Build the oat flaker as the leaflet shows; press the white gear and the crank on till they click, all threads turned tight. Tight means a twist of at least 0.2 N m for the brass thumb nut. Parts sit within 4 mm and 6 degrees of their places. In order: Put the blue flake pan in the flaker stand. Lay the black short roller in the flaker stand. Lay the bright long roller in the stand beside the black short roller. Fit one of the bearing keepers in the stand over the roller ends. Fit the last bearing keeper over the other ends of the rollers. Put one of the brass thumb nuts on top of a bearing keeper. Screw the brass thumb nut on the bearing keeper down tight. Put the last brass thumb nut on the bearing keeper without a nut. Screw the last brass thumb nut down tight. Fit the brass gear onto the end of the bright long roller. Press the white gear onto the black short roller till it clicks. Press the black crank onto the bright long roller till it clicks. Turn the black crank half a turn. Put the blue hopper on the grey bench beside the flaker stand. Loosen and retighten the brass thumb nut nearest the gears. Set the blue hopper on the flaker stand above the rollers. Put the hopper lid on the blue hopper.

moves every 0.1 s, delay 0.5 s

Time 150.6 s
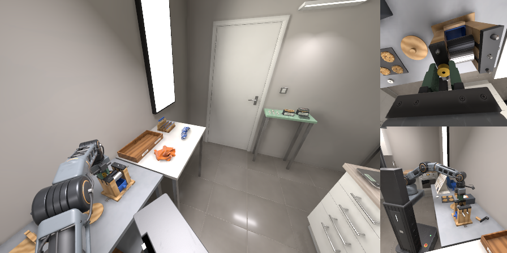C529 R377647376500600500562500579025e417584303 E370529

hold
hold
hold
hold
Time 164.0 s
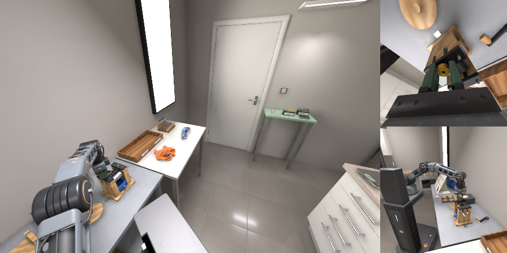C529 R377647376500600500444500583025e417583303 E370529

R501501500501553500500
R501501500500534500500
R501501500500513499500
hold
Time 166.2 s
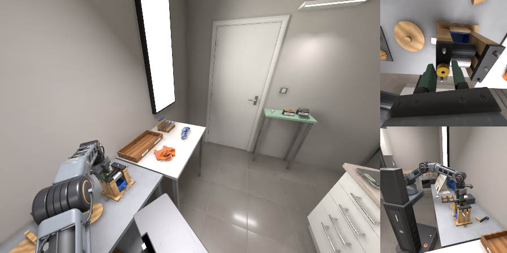C529 R377648376500600500490500600034e417584303 E370529

R500500500500443500500
R500500499500443500500
R500500499500443500500
R500500500500443500500
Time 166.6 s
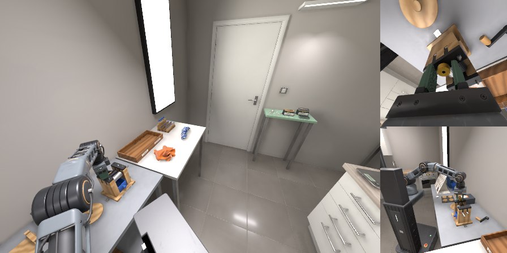C529 R377648376500600501426500567034e417583303 E370529

R500500500500443500500
R500500500500443500500
R500500500500443500500
R500500500500443500500
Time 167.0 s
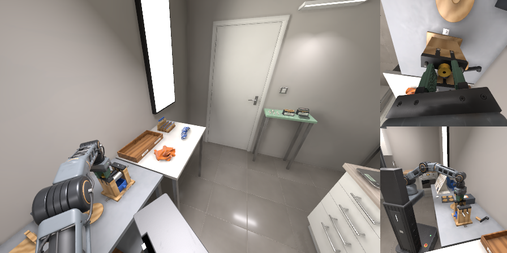C529 R377648376500600500402500479034e417583303 E370529

R500500500500444500500
R500500500500442500500
R500500500500443500500
R500500500500443500500
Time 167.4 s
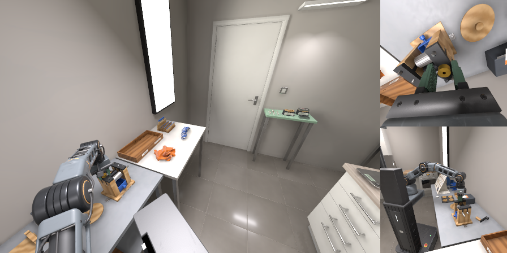C529 R377648376500600500452500412034e417583303 E370529

R500500500500444499500
R500500500500447499500
R500500499500466500500
hold
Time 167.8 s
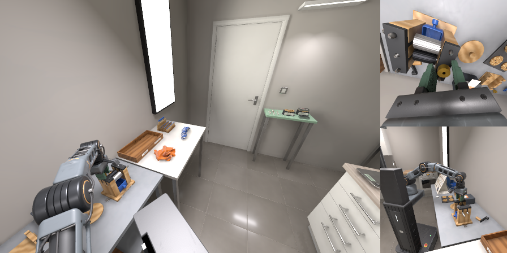C529 R377648376500600500533500406034e417584303 E370529

R500499500500498500500
hold
R500500500
R500500500500500500466
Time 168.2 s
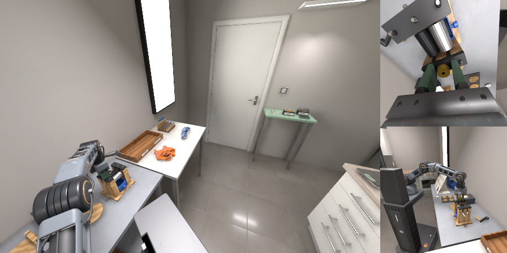C529 R377648376500600500586500449034e417584303 E370529

hold
hold
hold
hold
hold
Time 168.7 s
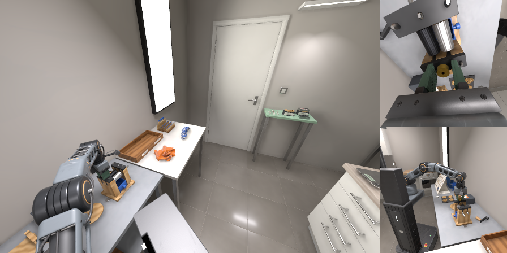C529 R377648376500600500587500451034e417584303 E370529

R501500499500504500500
R501500499500524500500
R501500499500545500500
R501500499500556500500
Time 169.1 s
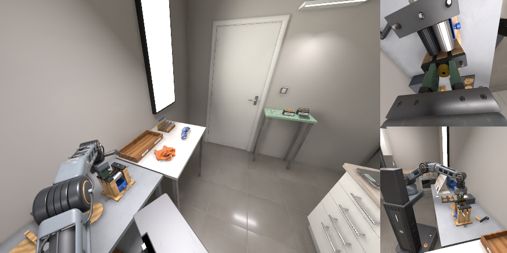C529 R377648376500600500587500451025e417584303 E370529

R500500499500558500500
R500500500500559500500
R500500500500559500500
R500500500500558500500
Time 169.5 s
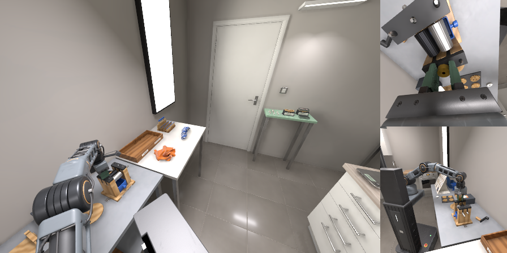C529 R377648376500600500574500432024e417584303 E370529

R500500500500558500500
R500500500501558500500
R500500501501557500500
R500500501500557500500
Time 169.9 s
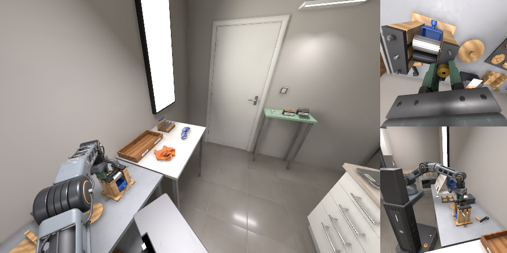C529 R377648376500600499498499400024e417584303 E370529

R500500501500557500500
R500500501500558500500
R501500501500558500500
R501500501500558499500
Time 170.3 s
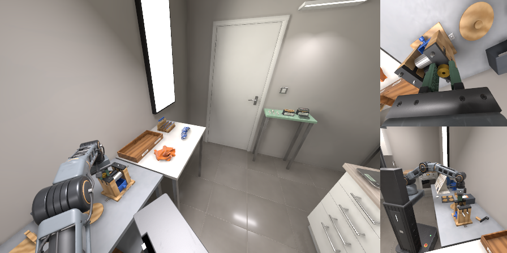C529 R377648376499600500417499444024e417583303 E370529

R501500501500558499500
R501500501500558500500
R501500501500557500500
R502500501500557499500
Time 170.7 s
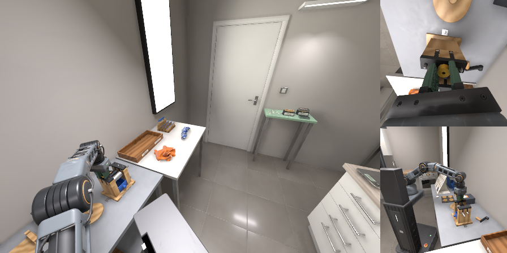C529 R377648376499600500403499526024e417583303 E370529

R502500500500557499500
R502500500500559500500
R501500500500555500500
R500500500500535500500
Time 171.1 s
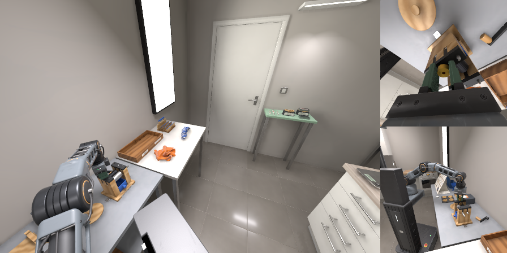C529 R377648376500600500456500590024e417584303 E370529

hold
R500500501501503500500
hold
hold
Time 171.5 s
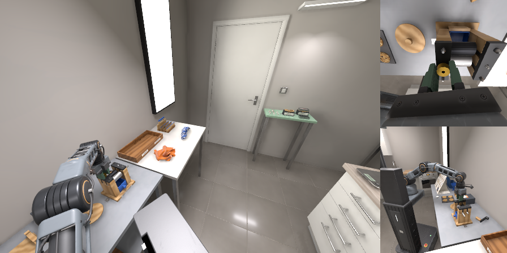C529 R377648376500600500536500593025e417584303 E370529

R500500501500501500521
hold
hold
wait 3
R499498499
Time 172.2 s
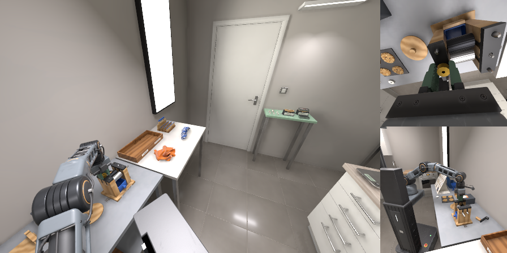C529 R377648376500600500546500589025e417584303 E370529

R495485494500498501500
R488473487501497503500
R475476475502495507500
R464488465502494510500
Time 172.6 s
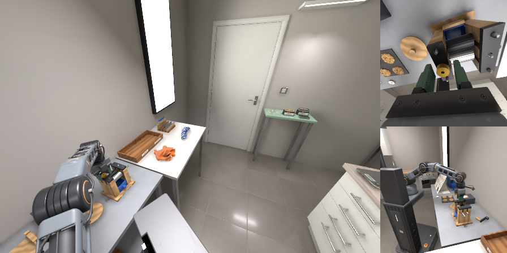C529 R377648376500600500547500588046e417584303 E370529

R459496461501493511500
R459499460501493511500
R459501459501493511500
R458502459502493511500
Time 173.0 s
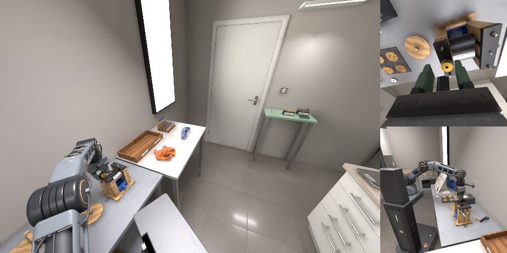C529 R375642373498600501545500589046e417580300 E370529

R459501460502493511500
R460500460501493511500
R459500459501493511500
R459500460501493511500
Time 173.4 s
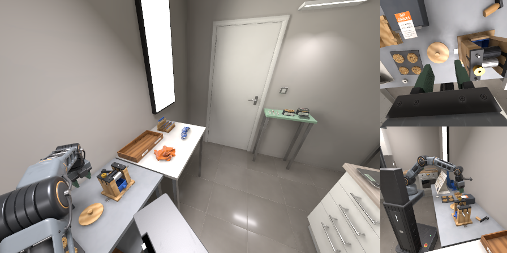C529 R356639355481598502534505594046e415568288 E370529

R459502460501493512500
R459504460502493512500
R460509460502493511500
R462514461501493511500
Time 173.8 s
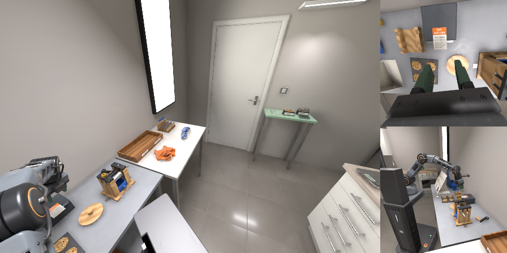C529 R339640338465594502523507597046e411564280 E370529

R464522463501492511500
R466528466502493511500
R468534468502493512500
R470538470502493512500
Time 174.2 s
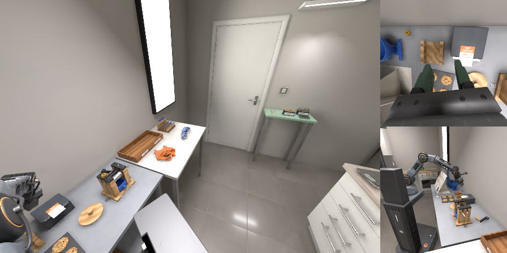C529 R321641321450586500512507599046e407564274 E370529

R471539471501493511500
R471539472501493511500
R473538473502493511500
R476535475502493510500
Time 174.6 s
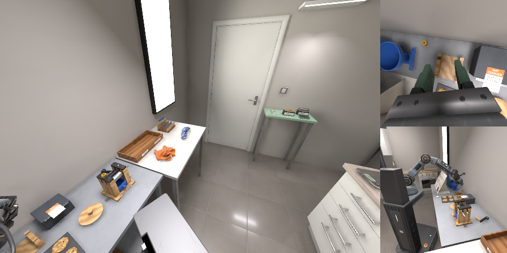C529 R306651305437577496500506600046e398570271 E370529

R482525482501495508500
R489514490500497505500
R496505496500499503500
R499502499
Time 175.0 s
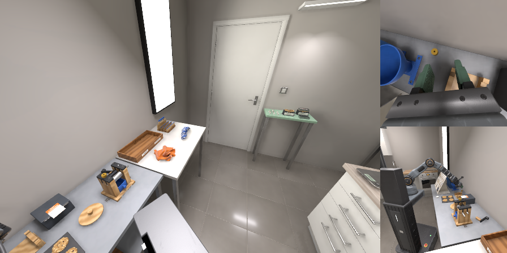C529 R293667293426567490489503599046e388582270 E370529

R499500500
hold
R500500500
hold
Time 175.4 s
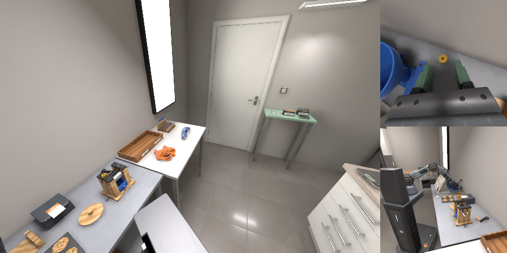C529 R287676286421560486483500599046e383590270 E370529

R498501500
R489507497500499500500
R480513495
R478515495
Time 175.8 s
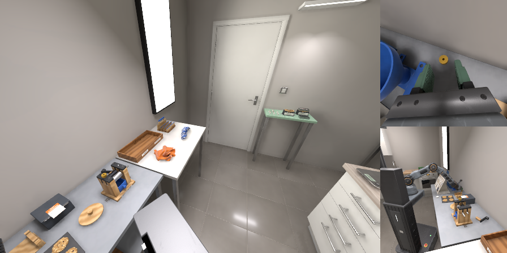C529 R286677286420559486483500599046e383590270 E370529

R481513496
R485511497
R487509498
R492505499
hold
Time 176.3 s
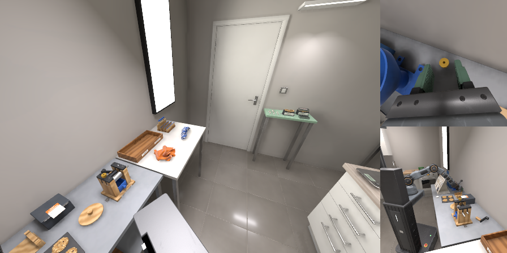C529 R281680284421559486482500598046e380598269 E370529

hold
R500500500500500500460
R500500500500500500460
R500500500500500500460
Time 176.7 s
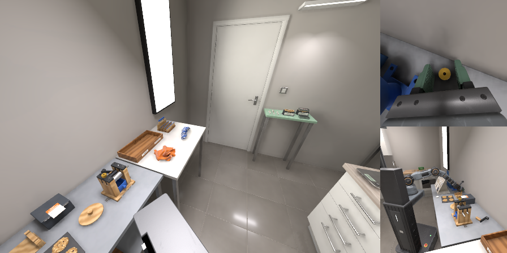C529 R274685283421559485482500598046e378605268 E370529

hold
R500500500500500500460
R500500500500500500467
hold
hold
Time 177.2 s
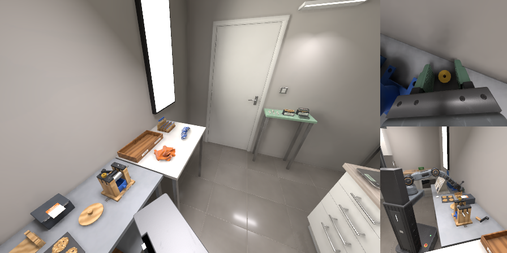C529 R274685283421559486482500598042e377605268 E370529

hold
hold
R501484501501499500500
R504470504505497500500
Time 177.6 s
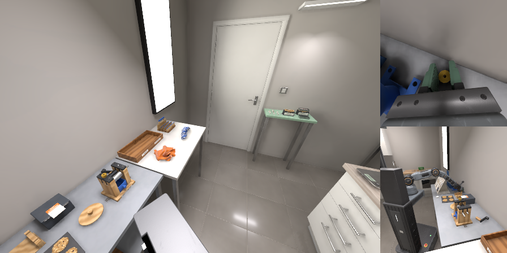C529 R274685283421559486482500598024e377605268 E370529

R515469513516490499500
R525481523526482497500
R529487529532478495500
R530489530533477495500
R530489529532476495500
R531490530532476494500
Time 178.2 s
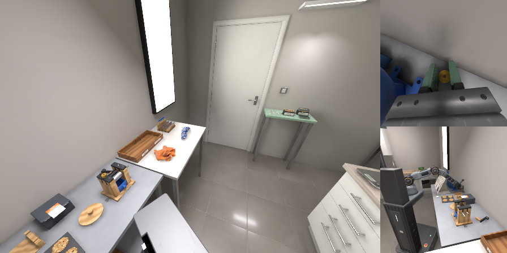C529 R277676286422561487476489596024e380596269 E370529

R531490531532476492500
R530491530531475492500
R530490531531474491500
R531490531530474490500
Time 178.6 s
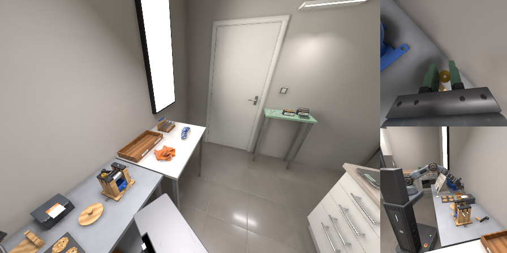C529 R290671298429571493445452569024e386586273 E370529

R531490531529474489500
R530490530529474488500
R530490532528474487500
R530489531527473487500
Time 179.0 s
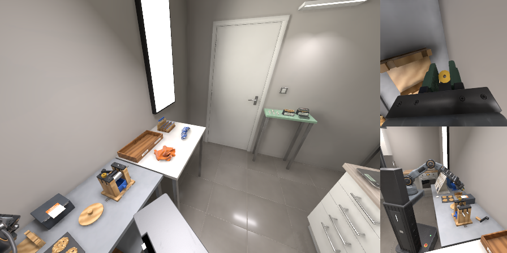C529 R303667311439579504423439517024e393578275 E370529

R530489532527473485500
R529489532526473484500
R528489532525473484500
R530489532524473483500
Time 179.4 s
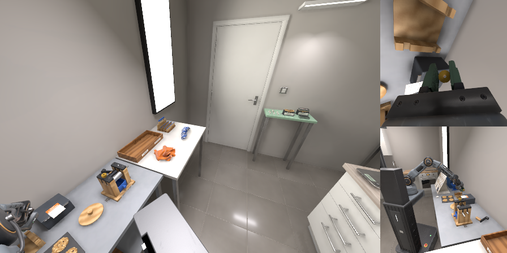C529 R316662324448584517418457463024e399573277 E370529

R529488532524473481500
R528487532523474480500
R527487532522474479500
R527487532521474479500
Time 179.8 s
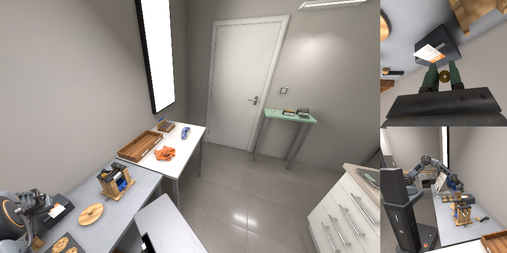C529 R328658338458585531437497423024e404569279 E370529

R527486533520474478500
R526485533519474477500
R525484533519474476500
R524483533519474475500
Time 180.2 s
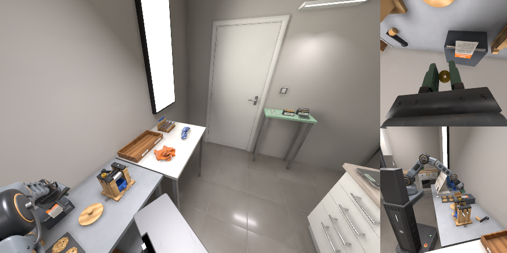C529 R341652351467583545477539411024e409566280 E370529

R524481533518475474500
R524480531517476473500
R525481529516476472500
R528483528515476472500
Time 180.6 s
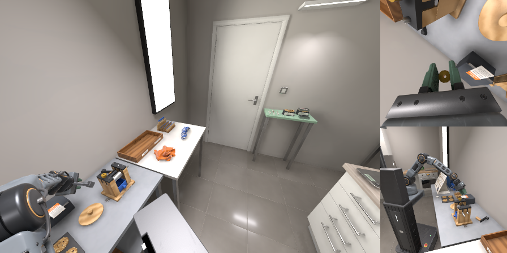C529 R352646365475578557528563427024e413565283 E370529

R532488526514476471500
R537493523514477471500
R539498521513478471500
R538501519511480473500
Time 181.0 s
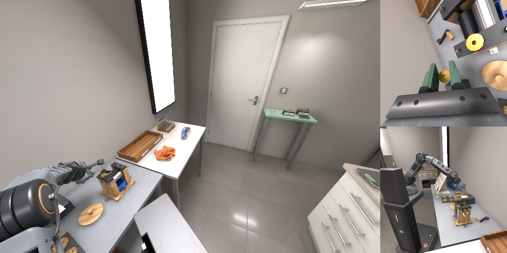C529 R363638379482571568574556462024e417564286 E370529

R528502514508486480500
R516501508505492489500
R507500503502497495500
R503500501501499498500
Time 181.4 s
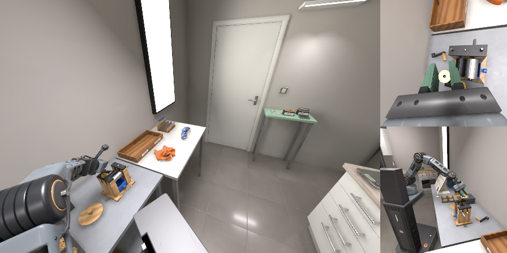C529 R378635389486563576598521501024e423563288 E370529

hold
hold
hold
R500500500
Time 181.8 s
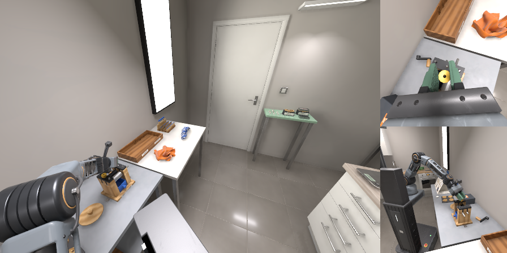C529 R386636393487560579599500516024e426563290 E370529

B499500501
B498500502
R499500499 B496500504
R498499498 B495500505
R498499497500501500500 B494500506
R498500497 B493500507
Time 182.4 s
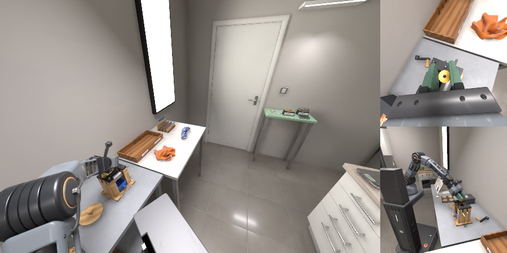C529 R386636394487559580599500516024e426563290 E370529

R499500497500501500500 B492500508
R500500498500501500500 B491500510
R500500497500502500500 B490500510
R500500497 B489500511
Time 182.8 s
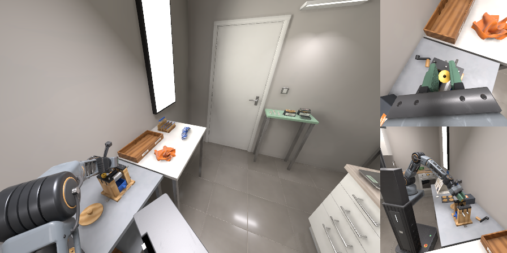C529 R386635393487559580599500516024e426563289 E370529

R500500497500502500500 B488500512
R501500497500502500500 B487500513
R501500497500502500500 B486500513
R501500498500502500500 B486500514
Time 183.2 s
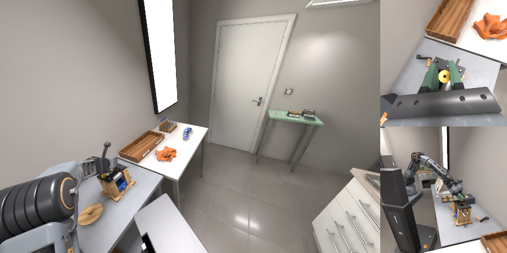C529 R385635392489559580599500514024e425563289 E370529

R501500498500503500500 B485500515
R501500497500503500500 B485500516
R502499497500503500500 B484500516
R502499496500503500500 B484500516
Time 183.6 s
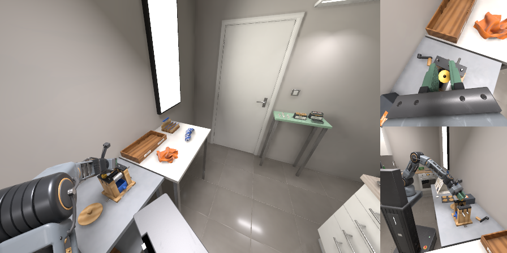C529 R386636391491559580599500511024e425562288 E370529

R502500497500503500500 B483500516
R502500497500503500500 B483500517
R502500497500503500500 B482500518
R502500497500503500500 B483500517
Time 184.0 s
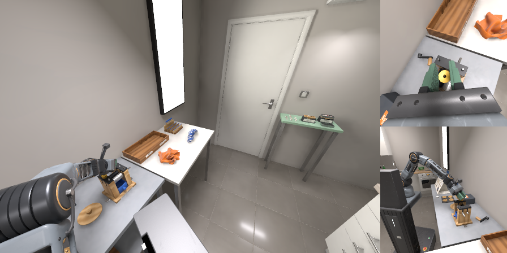C529 R386636390494559580600500508024e425562287 E370529

R502500497500503500500 B483500517
R503499497500504500500 B483500517
R503499497500504500500 B483500517
R503500498500503500500 B483500517
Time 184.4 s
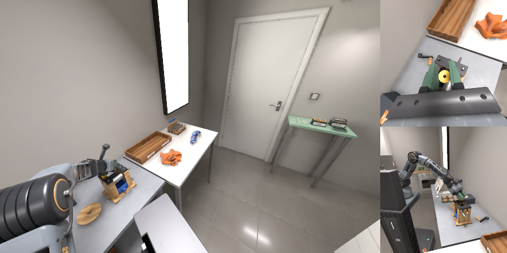C529 R387636388497559581600500503024e424562287 E370529

R503500498500503500500 B483500517
R504500498500503500500 B484500516
R504500498500503500500 B484500515
R504500498500503500500 B485500515
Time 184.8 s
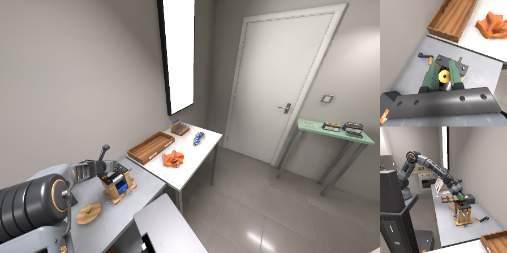C529 R388636387501559581600500498024e424561286 E370529

R504500498500503500500 B486500514
R503500498500503500500 B486500513
R503500498500503500500 B487500512
R504500499500503500500 B488500512
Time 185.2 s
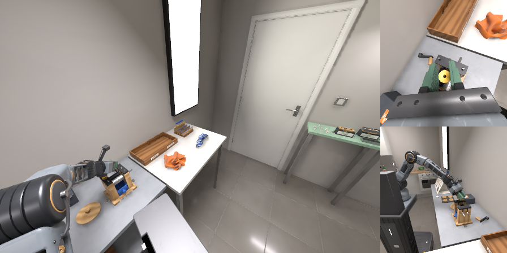C529 R390635386505559580600500493024e424561286 E370529

R503500499500503499500 B489500511
R502499499 B490500510
R503500500500502500500 B491500509
R503500499500502500500 B492500508
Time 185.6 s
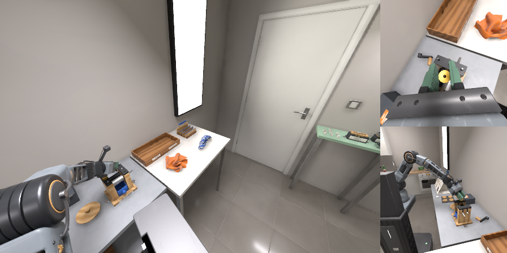C529 R391636385509559580599500489024e424561285 E370529

R504500500500502500500 B493500507
R504499500500502500500 B494500505
R503499500 B495500504
R503500501500501500500 B496500503
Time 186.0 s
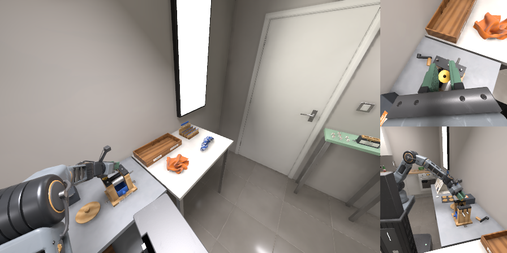C529 R392636385512559580599500485024e424561285 E370529

R503500501500501500500
R502500501500501500500
R502500500
R502500500
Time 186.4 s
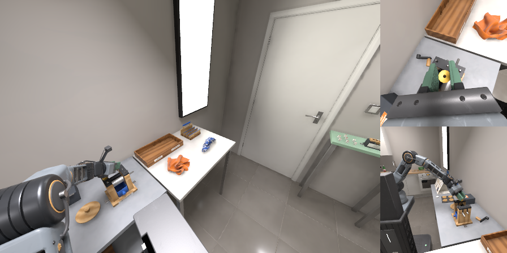C529 R394635385515559579598500482024e424561285 E370529

hold
hold
hold
R501504505
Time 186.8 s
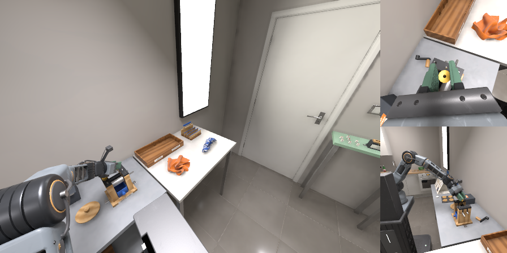C529 R395636385516559579598500481024e424561285 E370529

R502508509
R503510512500501500500
R503508512501501501500
R503509511
